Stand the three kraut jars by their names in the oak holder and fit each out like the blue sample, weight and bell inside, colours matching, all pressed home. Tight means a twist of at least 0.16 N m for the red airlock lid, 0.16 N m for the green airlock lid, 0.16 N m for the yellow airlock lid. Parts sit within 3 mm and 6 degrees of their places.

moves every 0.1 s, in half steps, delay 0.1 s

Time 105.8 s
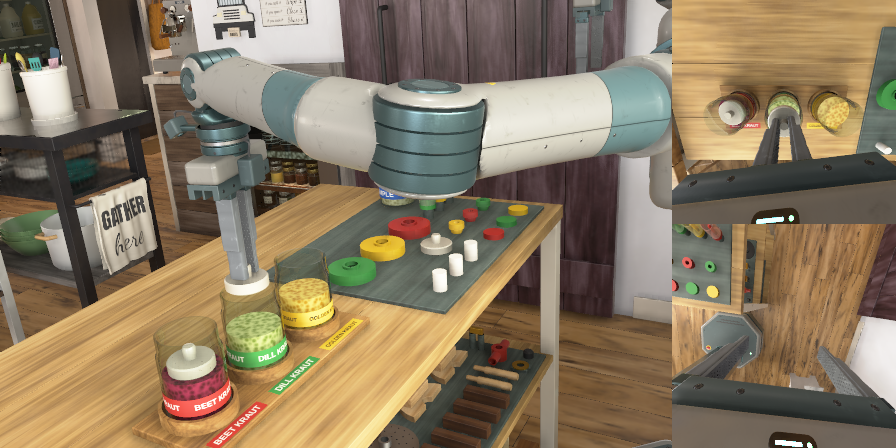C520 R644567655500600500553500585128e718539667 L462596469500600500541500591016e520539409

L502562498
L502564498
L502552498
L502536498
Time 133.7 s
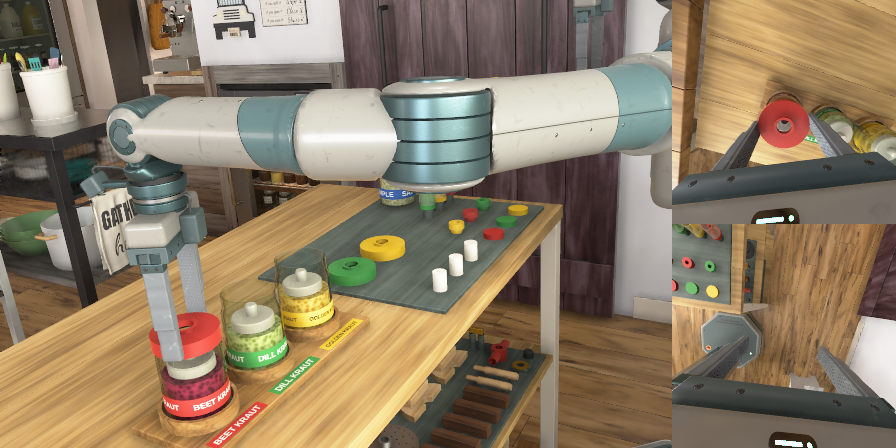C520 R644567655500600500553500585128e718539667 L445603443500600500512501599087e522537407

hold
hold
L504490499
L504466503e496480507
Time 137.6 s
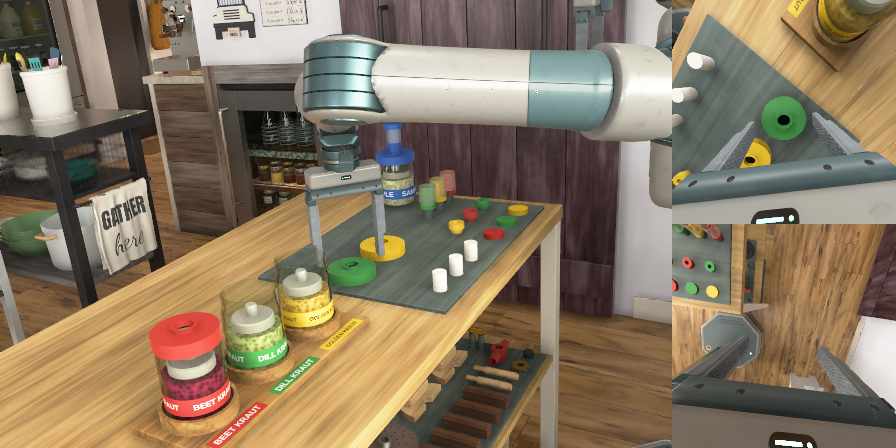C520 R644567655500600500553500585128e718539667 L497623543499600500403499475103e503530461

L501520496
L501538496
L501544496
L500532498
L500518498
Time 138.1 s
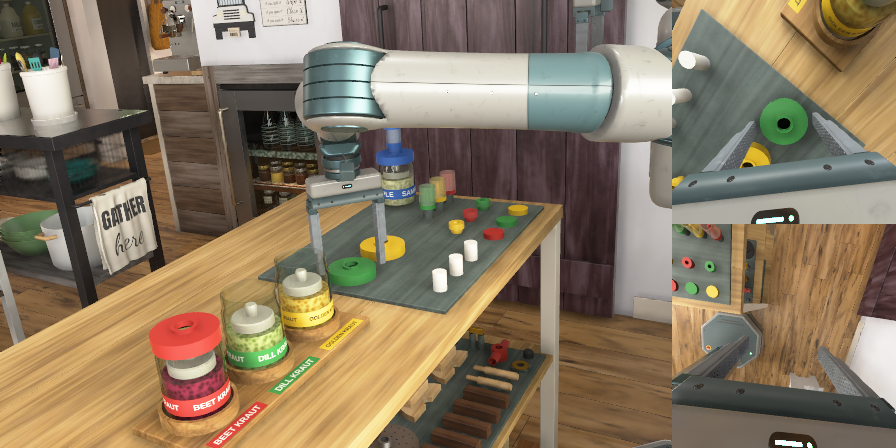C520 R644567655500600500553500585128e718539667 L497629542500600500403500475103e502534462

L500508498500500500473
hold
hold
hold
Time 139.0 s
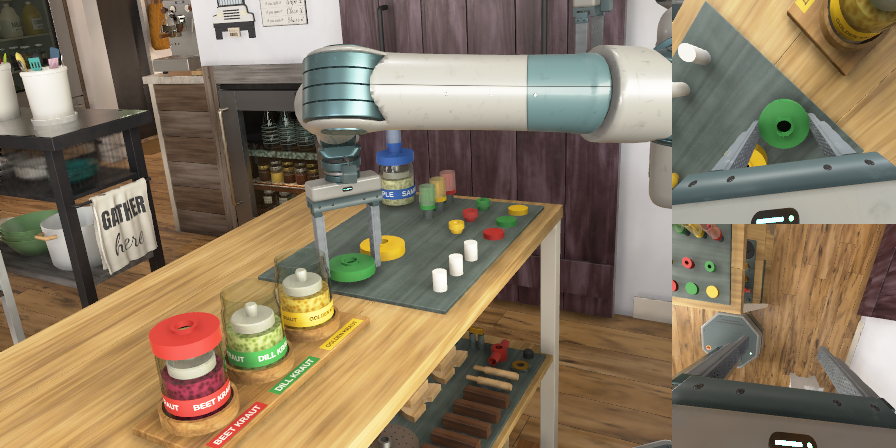C520 R644567655500600500553500585128e718539667 L497625542500600500408499462087e503530461

L497360487500390500500e519422479
L491360474500386500500e523422470
L475378444500384500500e523436446
L459406412500382498500e526454422
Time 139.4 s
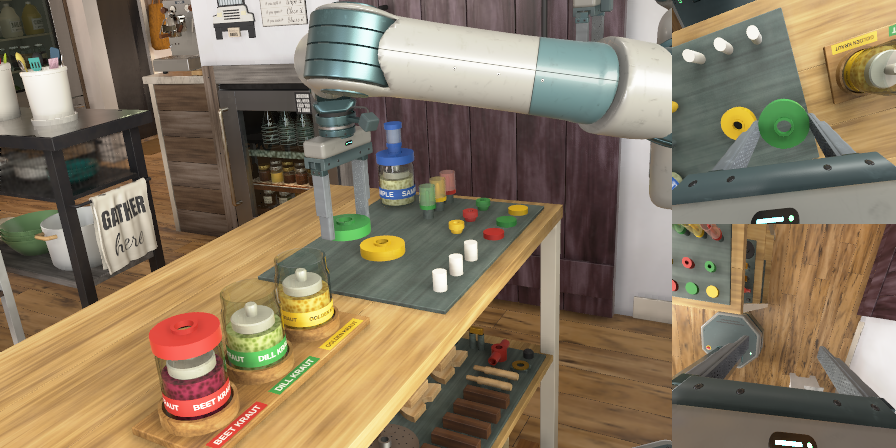C520 R644567655500600500553500585128e718539667 L496602540499600500448500415087e507517455

L446440385500382498500
L439470371500382500500
L436486366500382500500
L434494364498382500500
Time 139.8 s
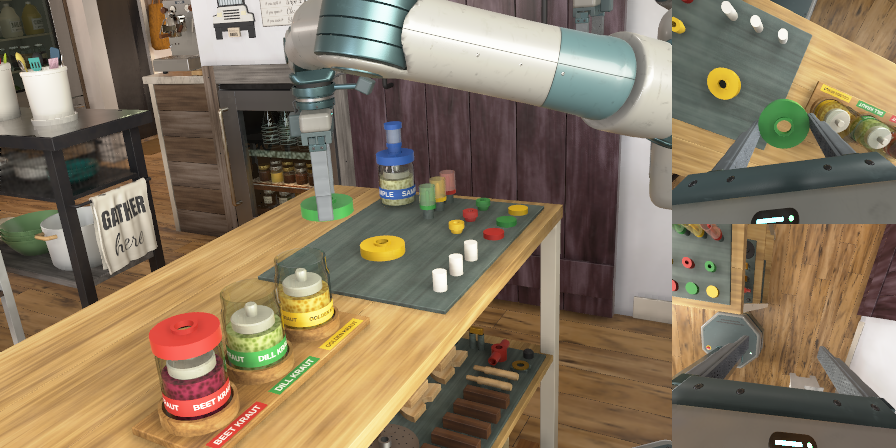C520 R644567655500600500553500585128e718539667 L487593521500600501515501401087e511515438

L436496362498384500500e531510408
L436496362498384500500
L436496364498384502500e529530420
L436498364498382502500e525540428
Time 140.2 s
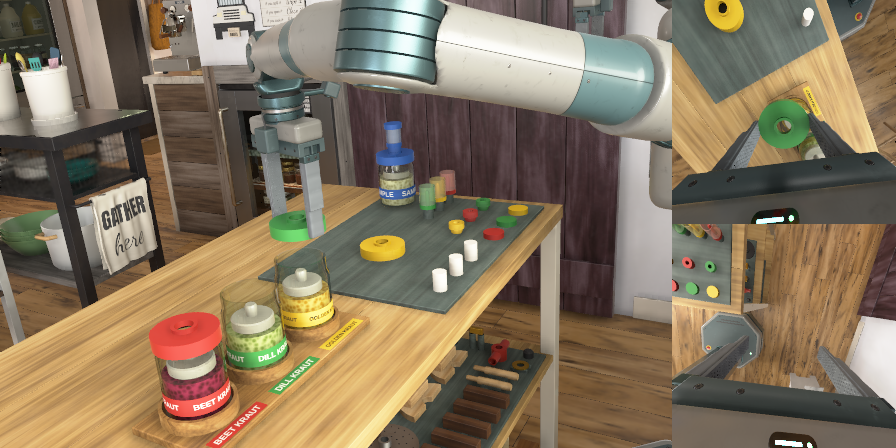C520 R644567655500600500553500585128e718539667 L476592499500600501574500433087e517518422

L436502366500382502500e526538434
L439510371500386500500
L452524394500402500500
L467534424498424500500
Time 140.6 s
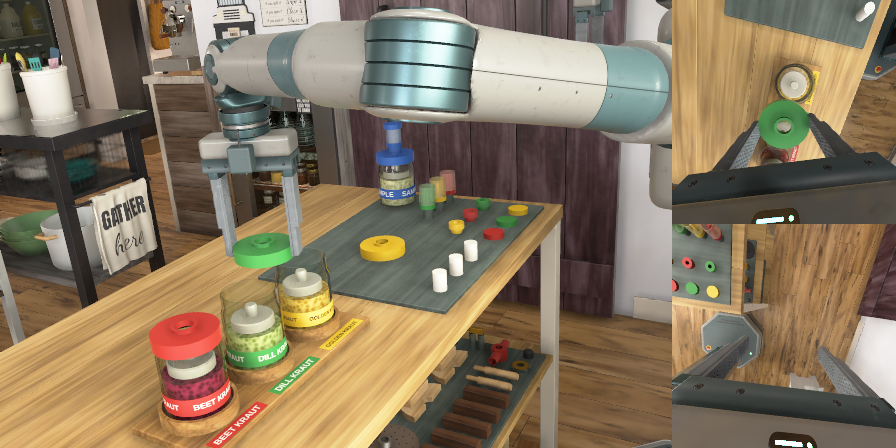C520 R644567655500600500553500585128e718539667 L465593476500600501600500495087e521524411

L482530458498454502500
hold
hold
hold
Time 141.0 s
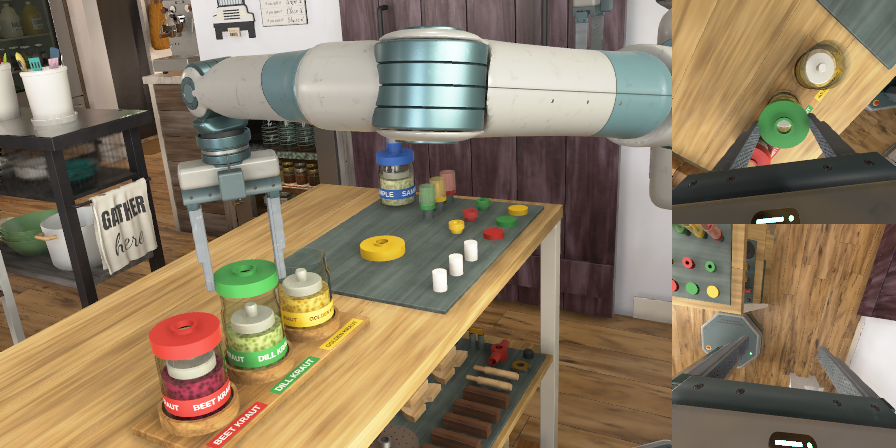C520 R644567655500600500553500585128e718539667 L461598469500600500598500522087e522526409

L502498498500500500500
hold
L502502500
L502506500
L502514500
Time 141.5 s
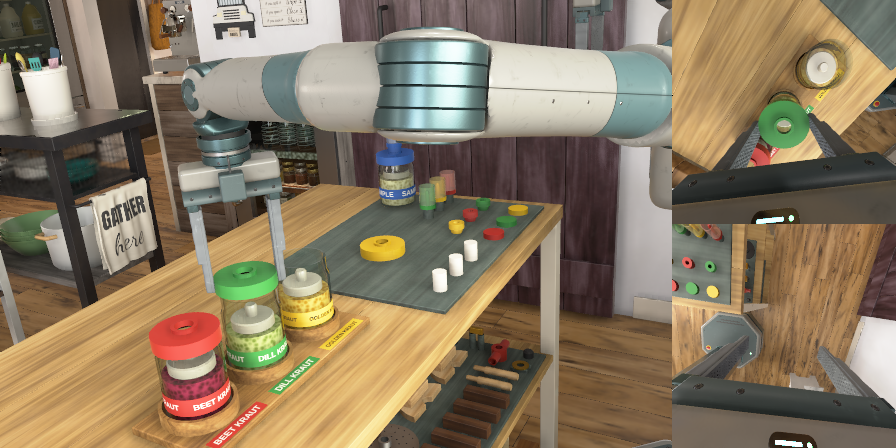C520 R644567655500600500553500585128e718539667 L461598469500600500598500522087e522526409

L502518498
L502520498
L502518498
L502514500500512500500
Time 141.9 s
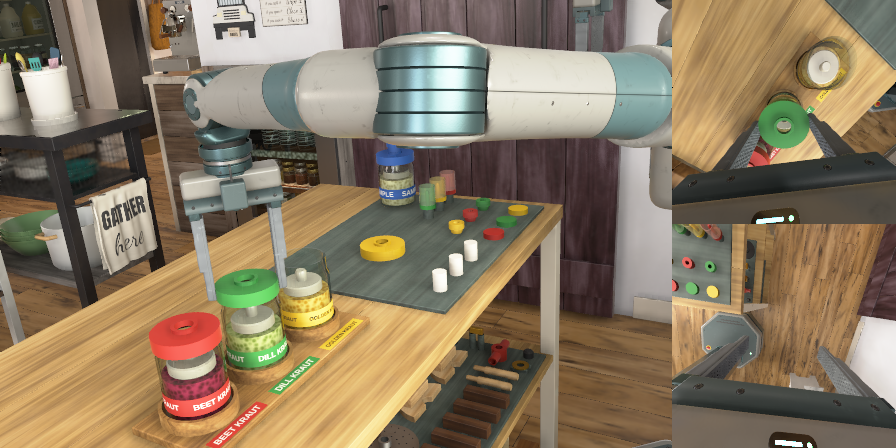C520 R644567655500600500553500585128e718539667 L461602469500600500598500522087e522528409

L502508500500536500500
L502506500500570500500
L502508498500604500500
L502508498500630500500
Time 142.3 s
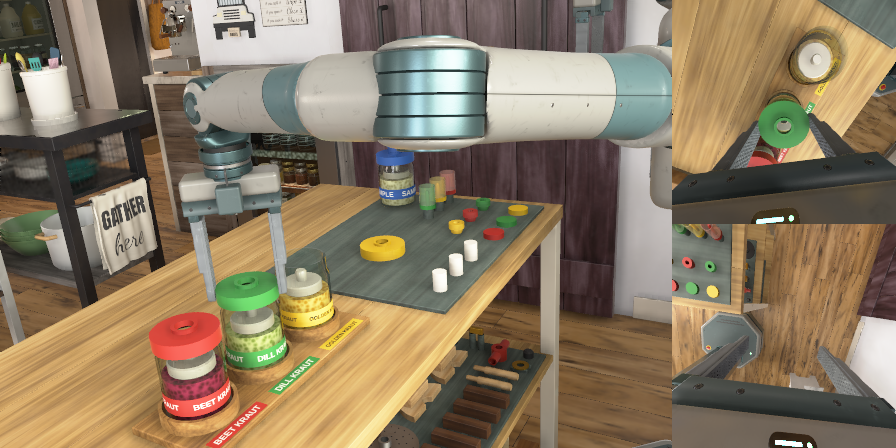C520 R644567655500600500553500585128e718539667 L461602469500600500599500489087e521529409

L502508498500642500500
L502508498500646500500
L502508498500648500500
L502508498502648500500
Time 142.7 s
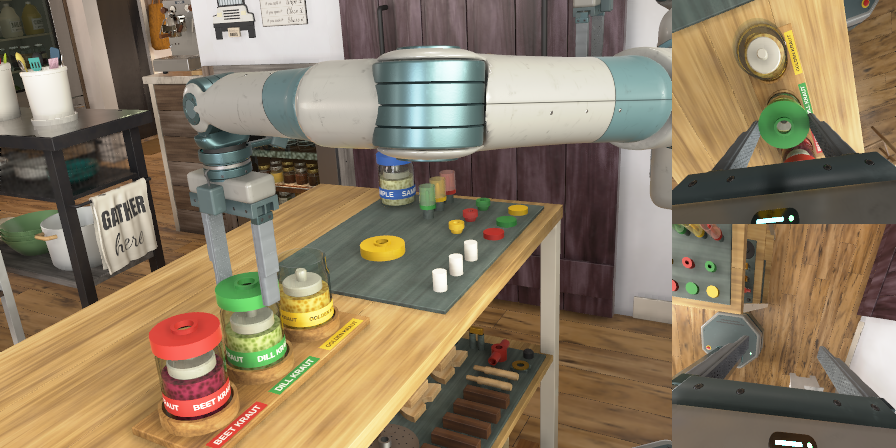C520 R644567655500600500553500585128e718539667 L461602469500600500559500419087e521531409

L502508498502650500500e500506498
L502508500502648500500e498504502
L502508500502648500500e498504502
L502508500502648500500e498504502
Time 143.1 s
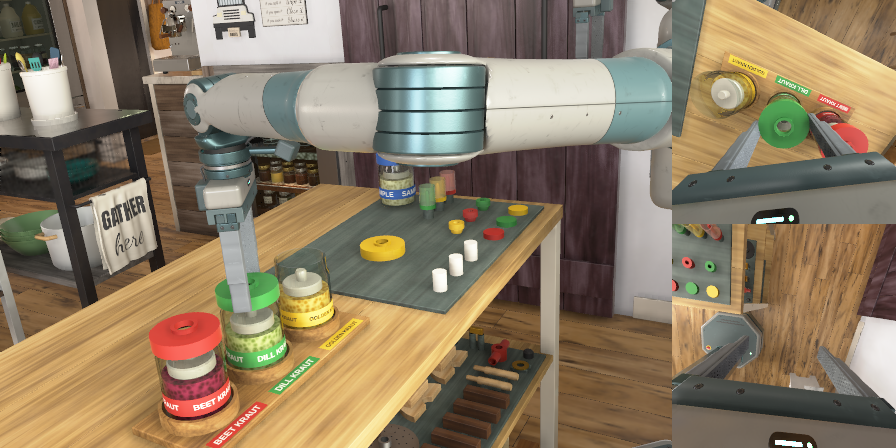C520 R644567655500600500553500585128e718539667 L461602469500600500477500403087e521531409

L502508498502650500500
L502508498500650500500
L502508498500648500500
L502508498500648498500
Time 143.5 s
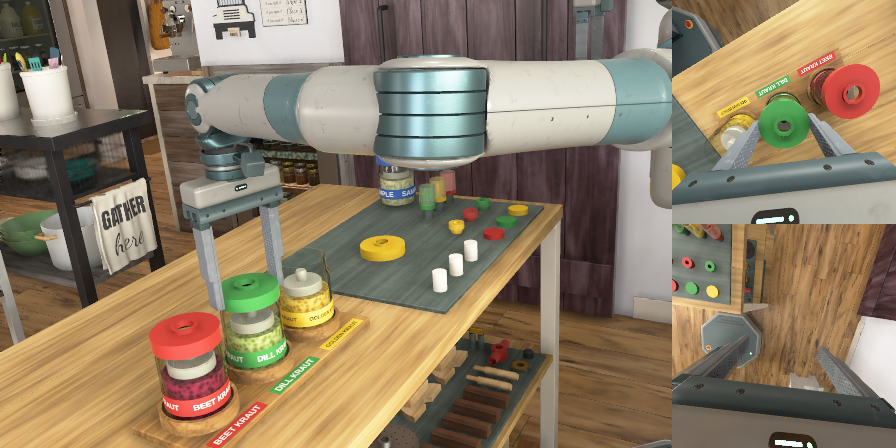C520 R644567655500600500553500585128e718539667 L461603469499600500411499455087e521532408

L502508498500648498500e497502504
L502508498500648498500
L502506498500648500500
L502508498500650500500
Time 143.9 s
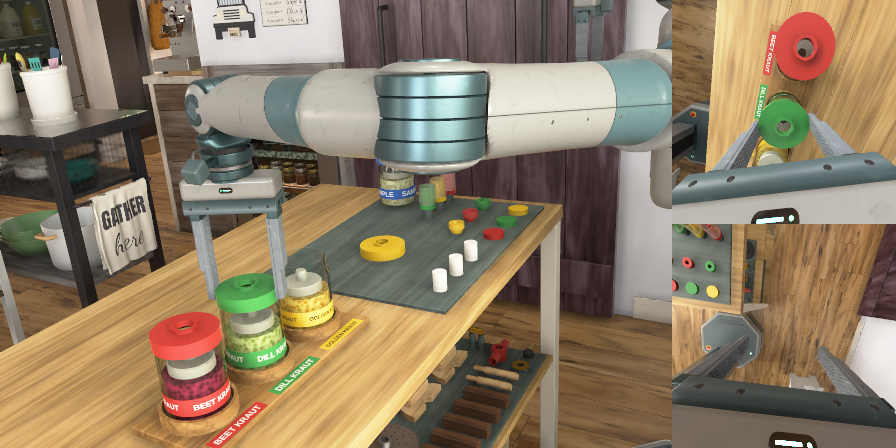C520 R644567655500600500553500585128e718539667 L461603469499600500408499538087e521533408

L502508498500650500500e498506502
L502508498498648500500e497502504
L502508498498648500500e497502504
L502506498498648500500e497504504
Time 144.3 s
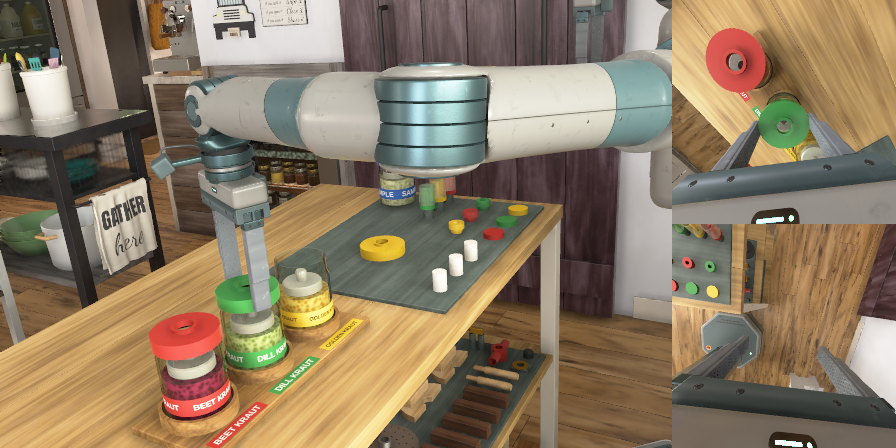C520 R644567655500600500553500585128e718539667 L461603469500600500469500595087e521534408

L502504498498650500500
L502502498500630500500
L502500498500598500500
L502500498500562500511
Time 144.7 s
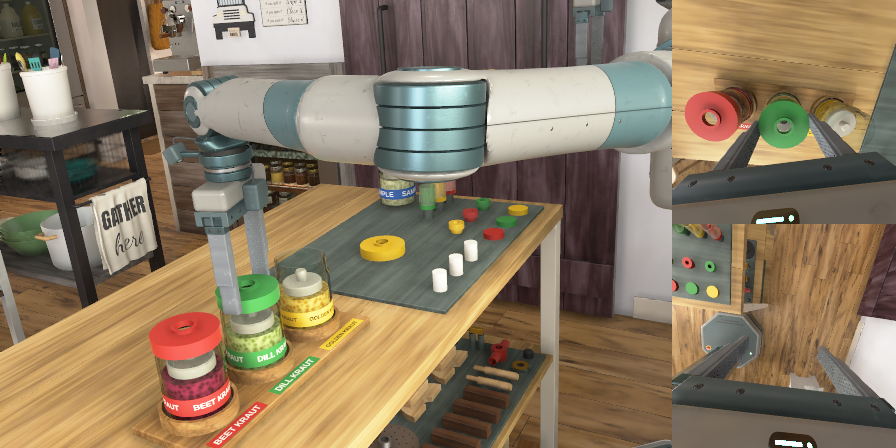C520 R644567655500600500553500585128e718539667 L461603469500600501543499590087e521535408

hold
hold
hold
L502498500500488502500
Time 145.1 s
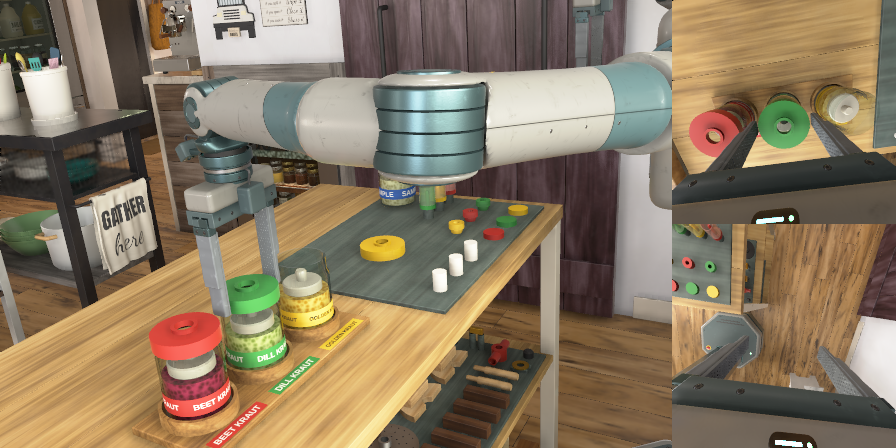C520 R644567655500600500553500585128e718539667 L461603469500600500555499583098e521535408

L502498500500468502500e497492505
L502498500500436500500
L502498500500404500500
L502498498500380500500
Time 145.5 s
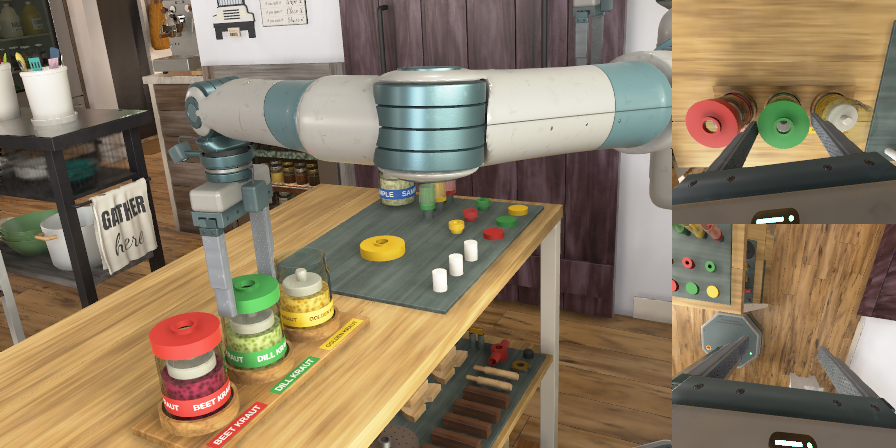C520 R644567655500600500553500585128e718539667 L461603469500600500527500596098e521534408

L502498498500370500500e497494505
L502498498500366500500
L502496500500364500500
L502498498500364500500
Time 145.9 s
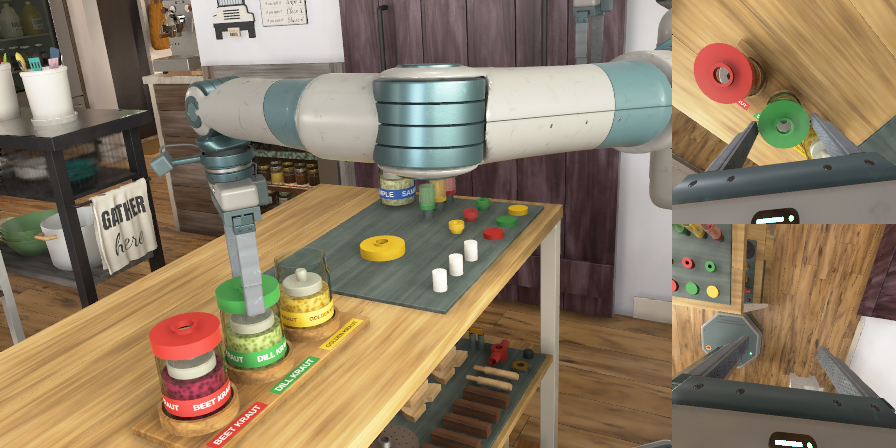C520 R644567655500600500553500585128e718539667 L462603469500600500452500588098e521534408

L502498498500364500500e497494505
L500498498502364500500
L500498500502364500500
L502498498500364500500
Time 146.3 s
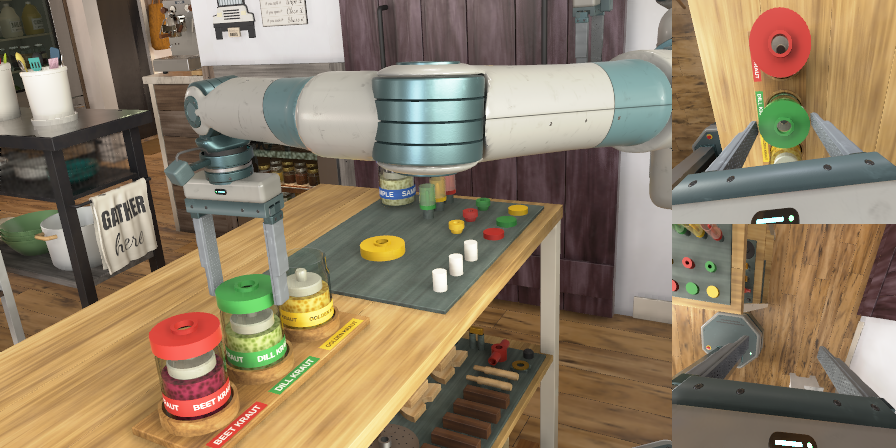C520 R644567655500600500553500585128e718539667 L461603469500600500404500527098e521533408

L502498498500364500500e500496502
L502498498500380500500
L502498500500410502500
L502498500500444502479
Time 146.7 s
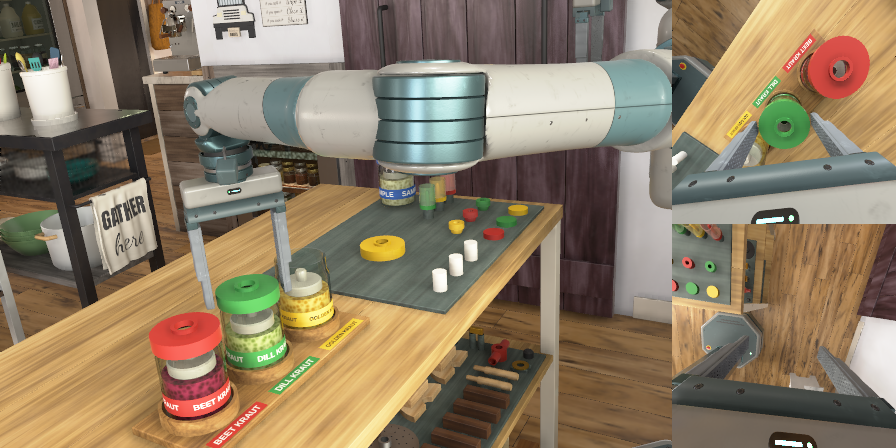C520 R644567655500600500553500585128e718539667 L462603469500600500409500457098e521533408

hold
hold
hold
hold
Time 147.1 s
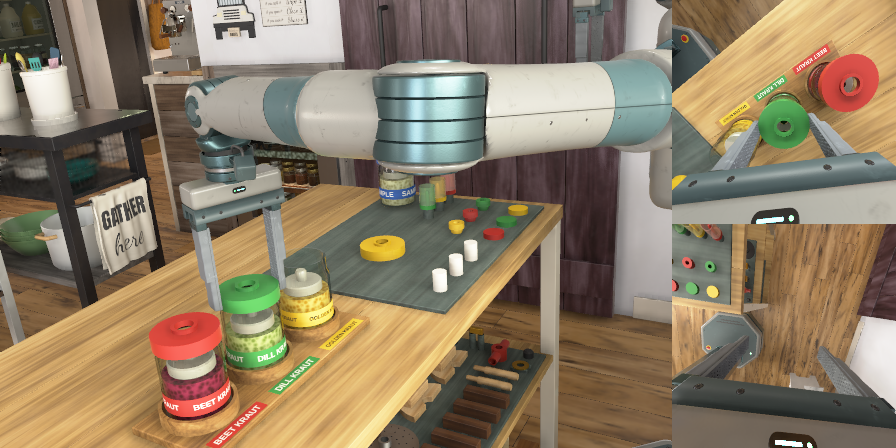C520 R644567655500600500553500585128e718539667 L461603469500600500415500447087e521533408

L502498500500500500500
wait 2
L502504498500524500500
L500508498500550500500
L500510498500588500500e500498502
L502510498500616500500
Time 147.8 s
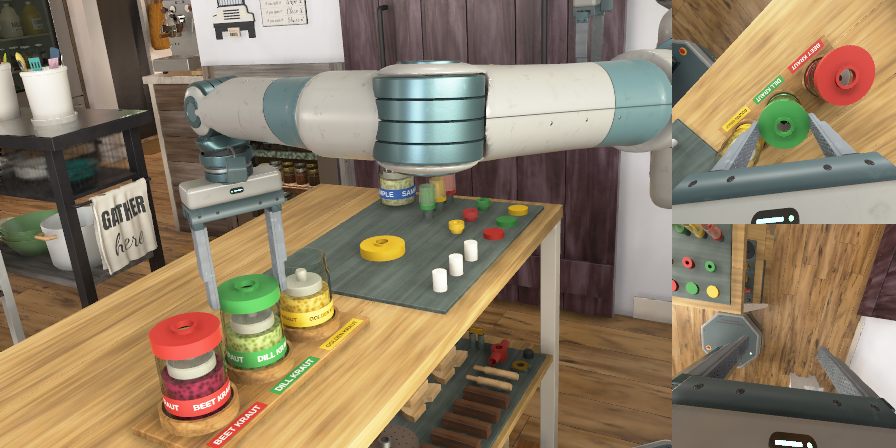C520 R644567655500600500553500585128e718539667 L461603469500600500405500469087e521533409

L502510498500636500500
L502510498500644500500
L502510498500646500500
L502510498500646500500e498506502
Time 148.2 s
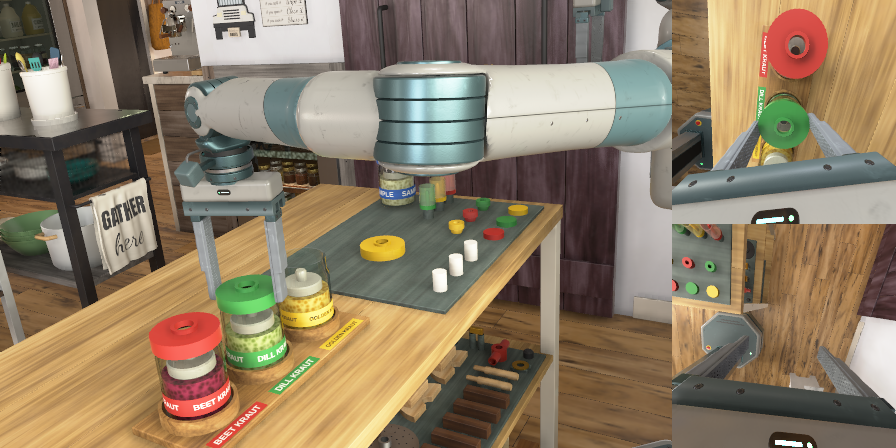C520 R644567655500600500553500585128e718539667 L461603469500600500412500547087e521534408

L502510498500646500500e500500500
L502510498500646500500
L502510498500646500500
L502510498500642500500
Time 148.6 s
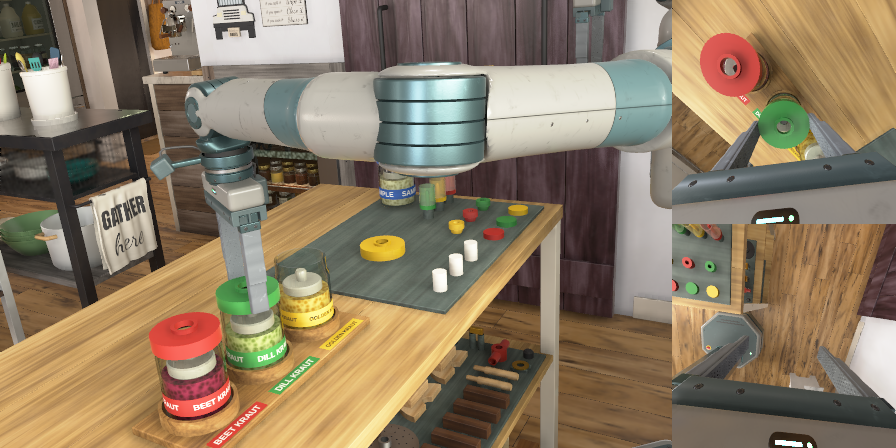C520 R644567655500600500553500585128e718539667 L461603469500600500477500597087e521534408

L502510498500614500500
L502510498500580500500
L502508498500544500500
hold
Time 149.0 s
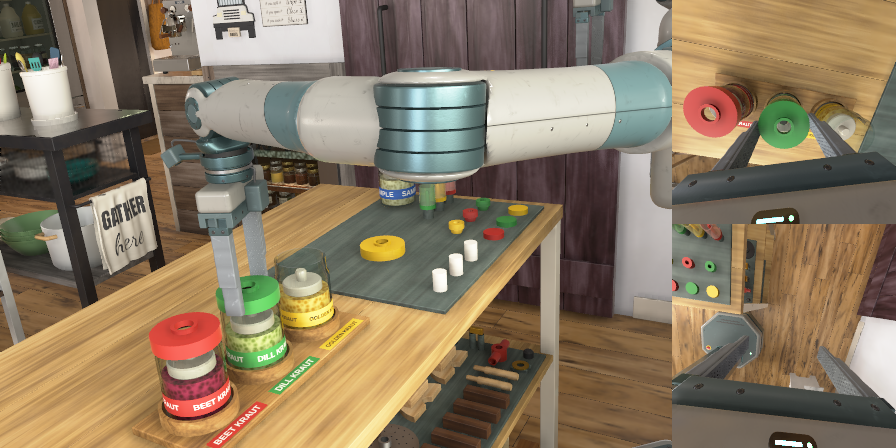C520 R644567655500600500553500585128e718539667 L461604469500600500529500596087e521535408

hold
hold
hold
L502504498
L502498498500504500513
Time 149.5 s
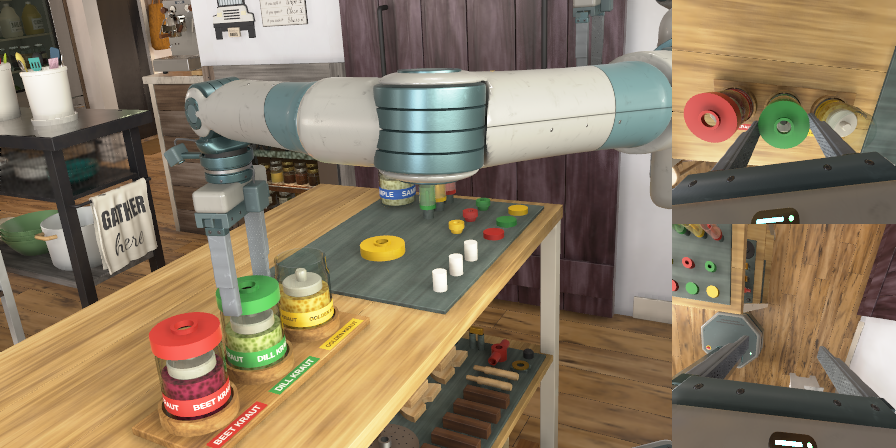C520 R644567655500600500553500585128e718539667 L461604469500600500532500595087e521535408

hold
L500496498500502500500
hold
L502492498
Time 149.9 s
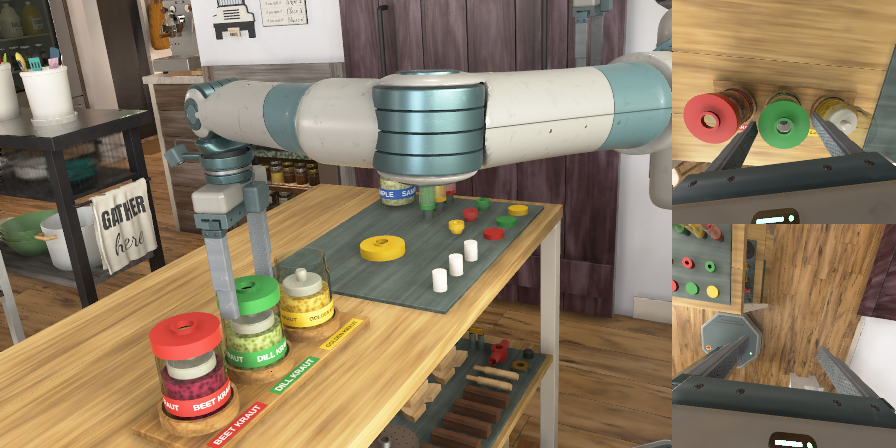C520 R644567655500600500553500585128e718539667 L461604469500600500533500594100e521535408

L502468498e499486504
L504438503500498500500e498476508
L509400516500488500500e497458516
L521380535500476500504
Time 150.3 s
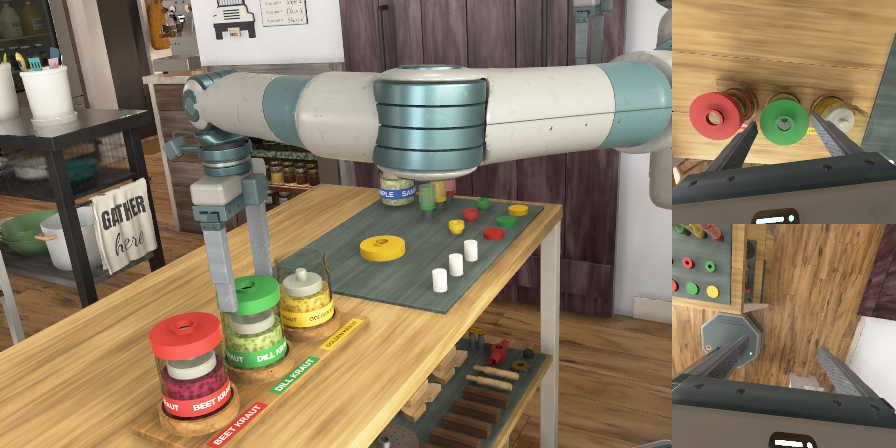C520 R644567655500600500553500585128e718539667 L462598469500600500532500595100e521532409

L539396569500460500500
L557434600500446500500
L567486620500436500500
L569524629500432500500e468480565
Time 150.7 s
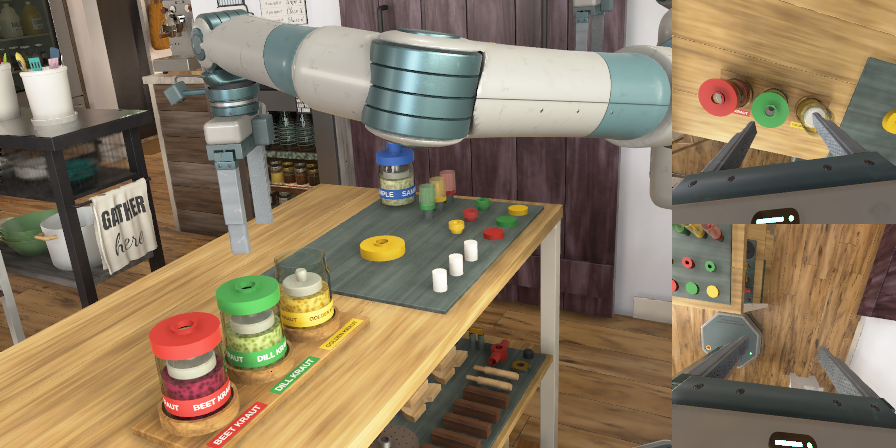C520 R644567655500600500553500585128e718539667 L468582482499600500509500600104e518525415

L571550629500430498500e467484569
L571562629500430498500e466486577
L572566627502430498500
L571568629502432500500
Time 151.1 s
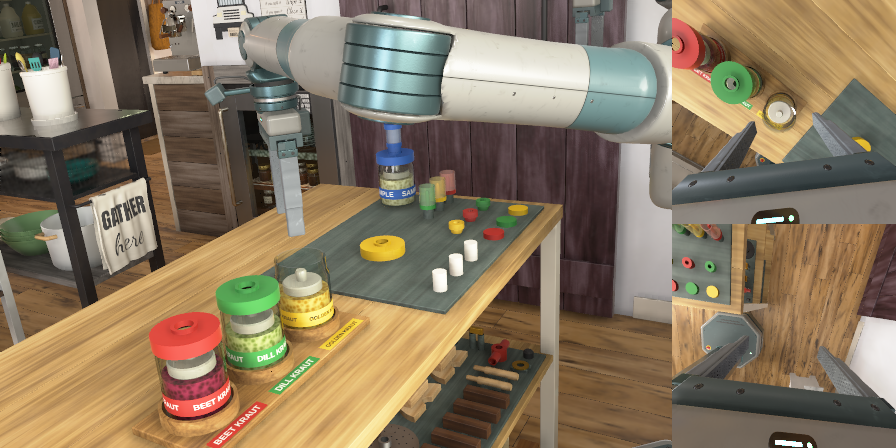C520 R644567655500600500553500585128e718539667 L479590504500600499468501595104e513522428

L572568627502432500500
L569566629502432500500e467500612
L570566627502430498500e470504616
L570566627502430498500e474504625
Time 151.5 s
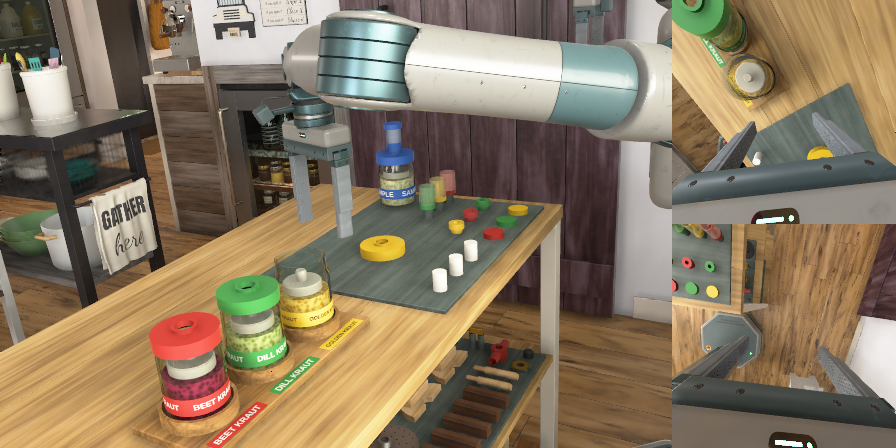C520 R644567655500600500553500585128e718539667 L491601526499600499434500575104e507522446

L570566627502430500500e479510630
L570566627502430500500e485516634
L570566627502430500500e492520639
L567564622502434500500e498524636
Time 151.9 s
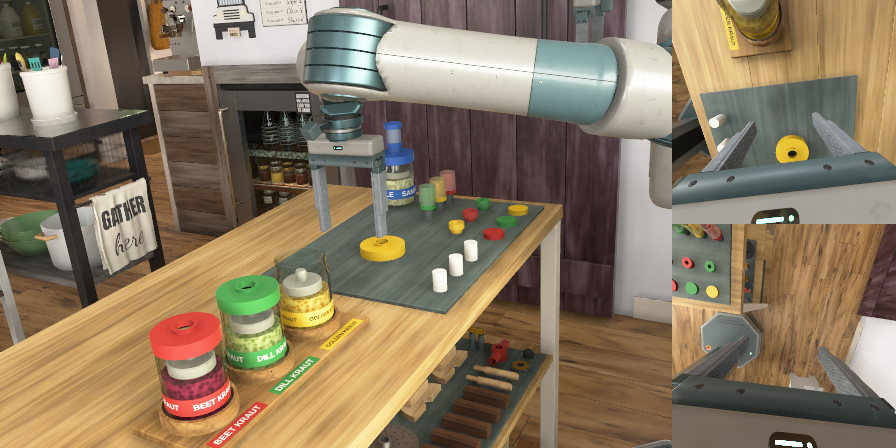C520 R644567655500600500553500585128e718539667 L503613548500600499409500542104e504524469

L557556608502442500500e504524621
L548544585504456501500
L530526551504472501500
L516512524
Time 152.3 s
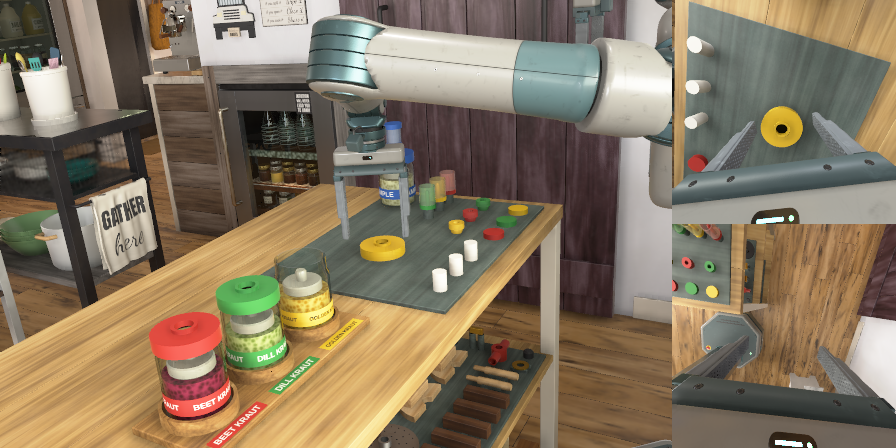C520 R644567655500600500553500585128e718539667 L512622565500600499401500511104e505527486

hold
hold
hold
hold
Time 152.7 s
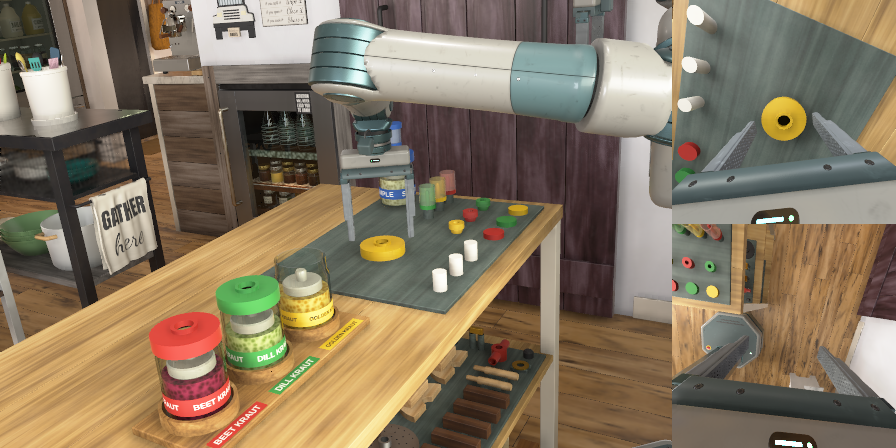C520 R644567655500600500553500585128e718539667 L513623567500600500400500508104e505528487

L500518498
L500538498
L500542498
L500532498500500500500
L500516498
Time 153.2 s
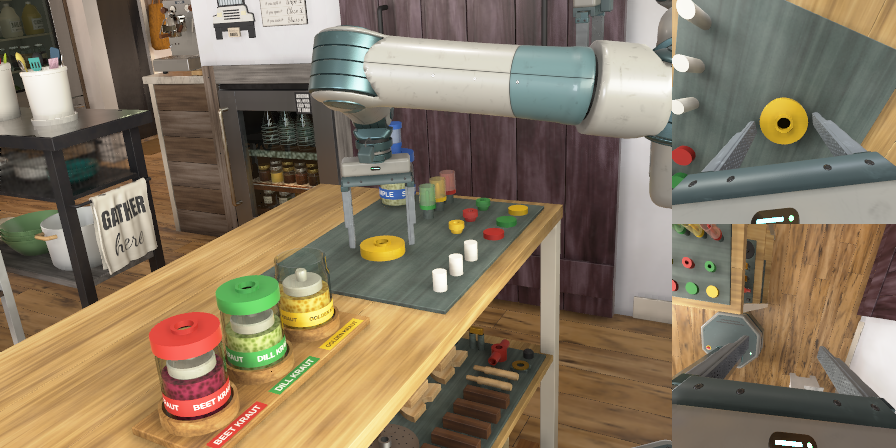C520 R644567655500600500553500585128e718539667 L513629568500600500400500508104e504531488

L501508496500500500473
hold
hold
hold
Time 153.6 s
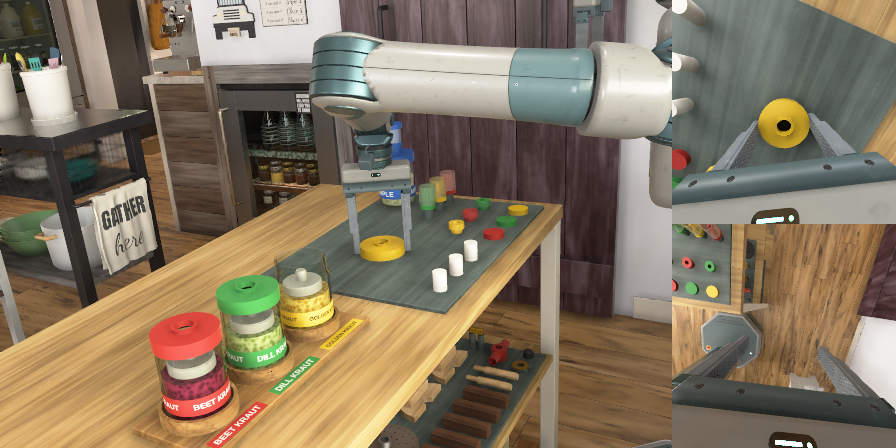C520 R644567655500600500553500585128e718539667 L513630567500600500400500508088e504532488

L500496498500496500500
L500472498500480500500
L500442498500460500500
L500402498500430500500e512434492
L501374494500406500500
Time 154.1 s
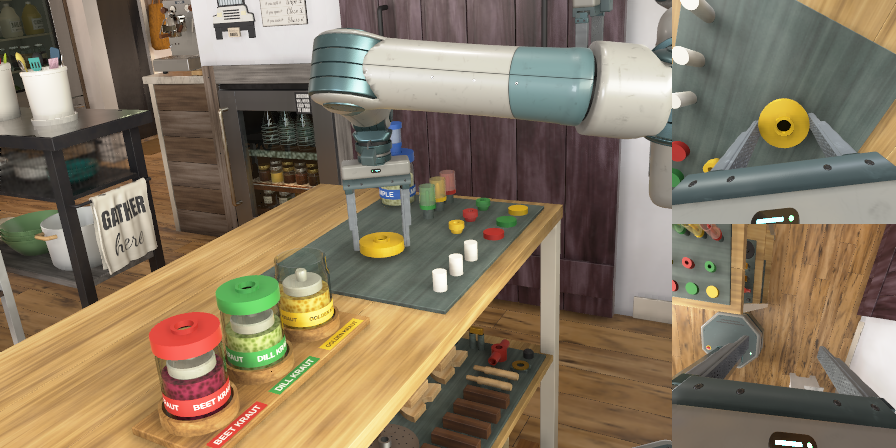C520 R644567655500600500553500585128e718539667 L513625567500600500400500493088e505527487

L499356487500390500500
L491354474500384500500
L478366450500384500500
L465384423500384500500e520422422
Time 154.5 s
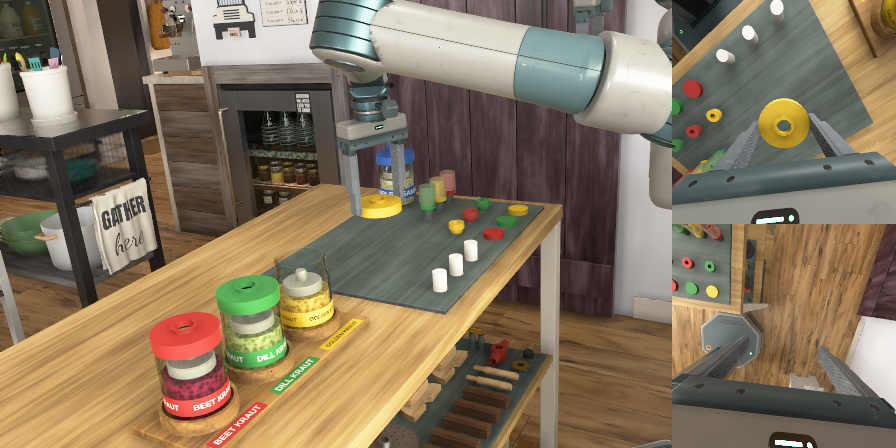C520 R644567655500600500553500585128e718539667 L512602565500600500424500436088e508511481

L452416396500382500500e518440404
L443446378500382500500e516458391
L440476367498382498500e514480384
L436494364498382498500
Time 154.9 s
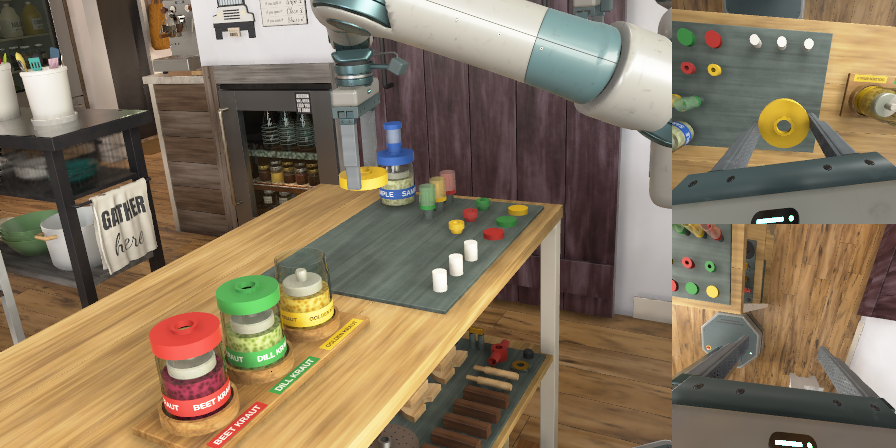C520 R644567655500600500553500585128e718539667 L504588548499600501482501402088e511503462

L436504362498384500500
L436510362498384500500e510530382
L436510362500384502500e508550381
L435514360500382500500e509562386
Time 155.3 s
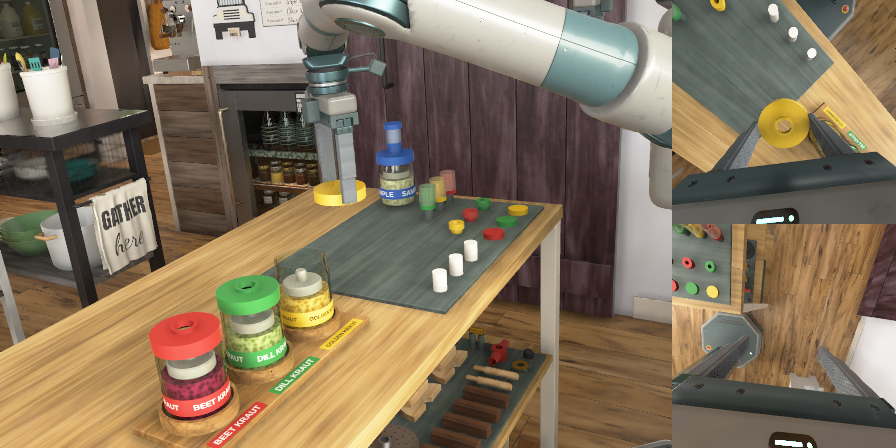C520 R644567655500600500553500585128e718539667 L493589525500600500549500413088e513507441

L436520362498382500500e516556395
L439528369498386500500e518560404
L450536394498402500500e513558427
L465540421498424502500e510542451
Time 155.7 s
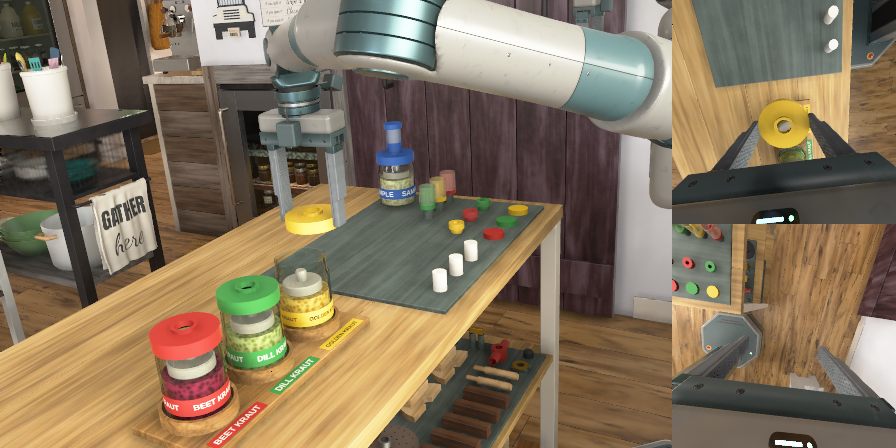C520 R644567655500600500553500585128e718539667 L482593503500600501593500463088e516517424

L481530455498452502500e505524476
L492516480
hold
hold
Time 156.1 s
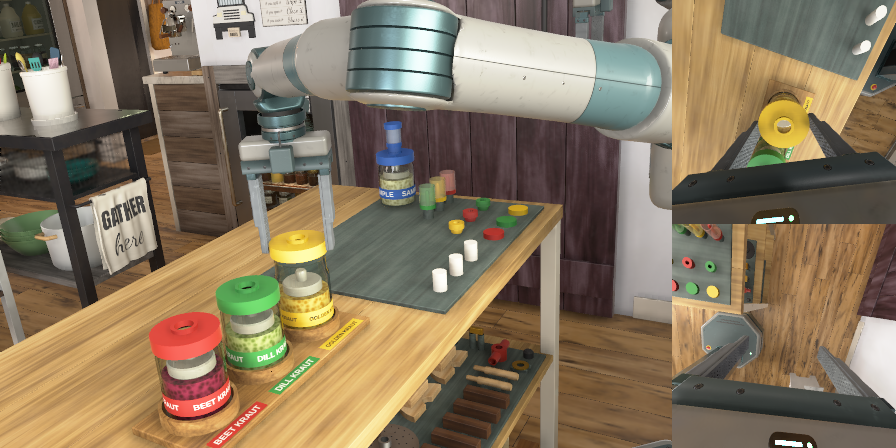C520 R644567655500600500553500585128e718539667 L478598495500600500599500490088e517520420

hold
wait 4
L504498501
hold
hold
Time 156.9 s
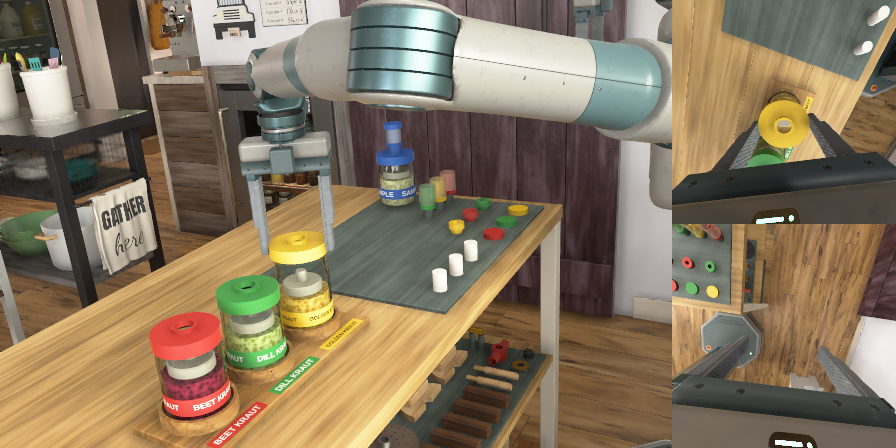C520 R644567655500600500553500585128e718539667 L479598496500600499600500490088e517520420

hold
hold
L501504496
L501508496
L501516496
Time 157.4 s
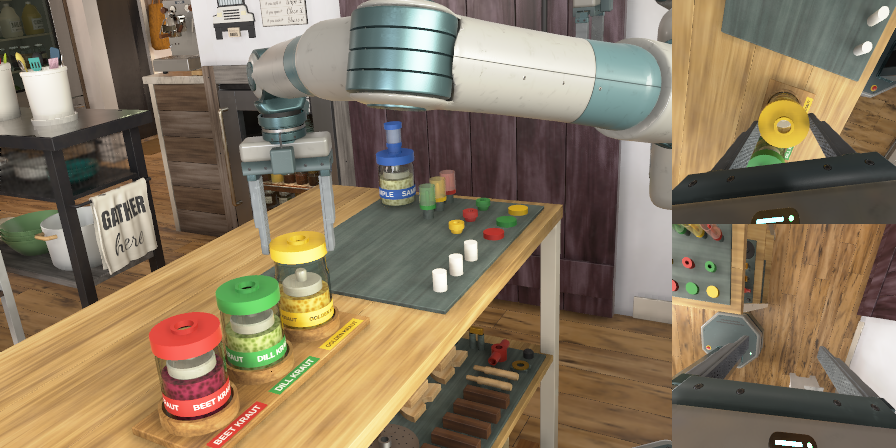C520 R644567655500600500553500585128e718539667 L479598495500600499600500490088e517520420

L500520498502500500500
L500520498
L502518498502504500500
L502512498500524500500
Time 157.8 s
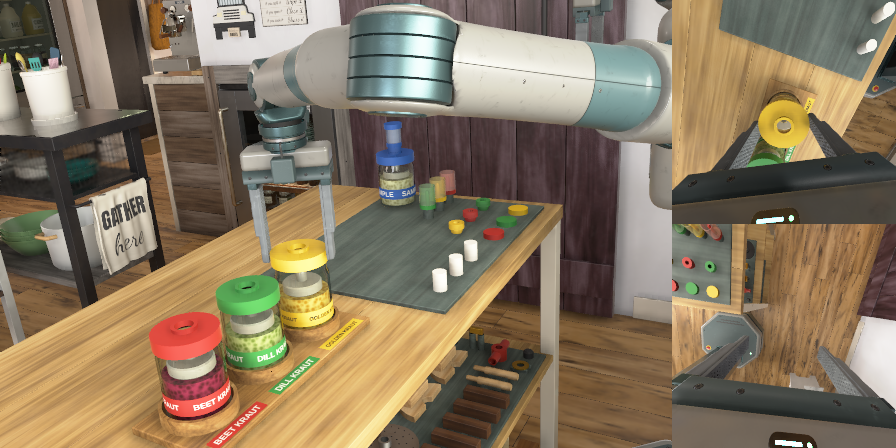C520 R644567655500600500553500585128e718539667 L478602495500600500599500490088e517522420

L502506500500550500500
L502506500500588500500e494524499
L502506500500618500500
L502506498500638500500
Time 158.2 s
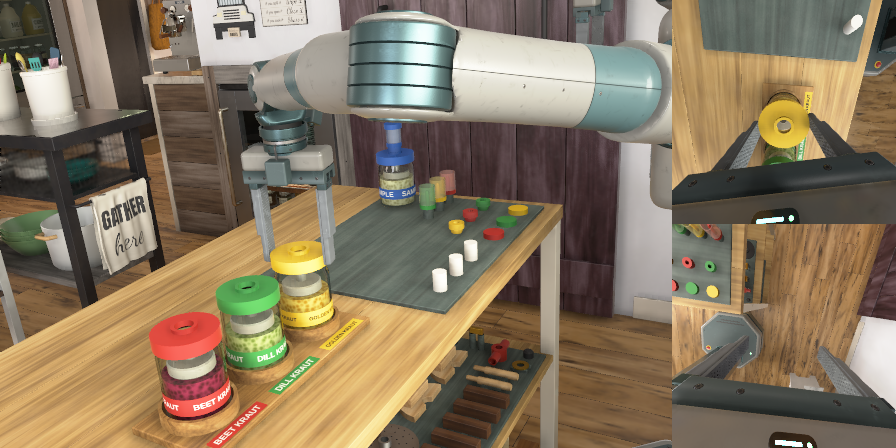C520 R644567655500600500553500585128e718539667 L478602495500600500586500450088e516524420

L502506498500646500500
L502506498500648500500e495514503
L502506500500648500500
L502506500500648500500
